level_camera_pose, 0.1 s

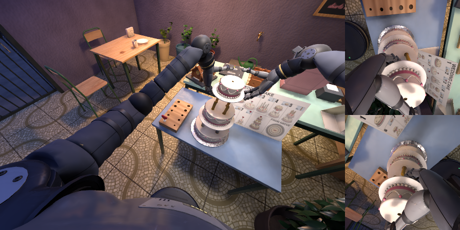R 340 344 469, -80 36 48, 34 93 -13, 96, tips 15 -20 119, 21 113 120, 4 114 121, -13 114 118, -28 112 97. L 245 345 491, 93 37 8, 37 -93 -3, 96, tips 15 20 119, 22 -114 120, 4 -114 121, -12 -115 117, -28 -112 97. Base. Head 13 52. Camera 785, 0 79 62, 100 0 0
R585586367420536548534593487096t500500500i500500500m500500500r500500500l500500500 L561586373593537508537407497096t500500500i500500500m500500500r500500500l500500500 B500500500 E500500

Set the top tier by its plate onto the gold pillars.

R585585367420536548534593487096i500497502m500501500r501499500 L561585372593537508537407497096i499504502r500503500
